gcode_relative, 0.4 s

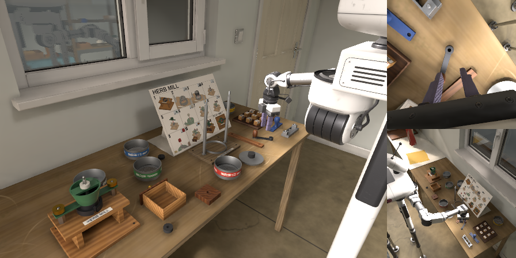R 586 -377 79, 0 1 -100, -86 51 0, 35. Base. Camera 108 648 590, 61 -66 -45, -73 -69 2

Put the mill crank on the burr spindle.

G91 G1 X-18.4 Y-25.3 Z-31.5 A0.0 B0.0 C0.0 S39.9
